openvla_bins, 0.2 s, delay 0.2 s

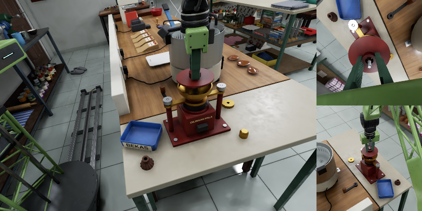R 106 -87 486, 13 77 62, 6 -63 78, 31. Base. Camera 461, -13 -77 -62

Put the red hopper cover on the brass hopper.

129 130 130 128 128 128 57 128 128 128
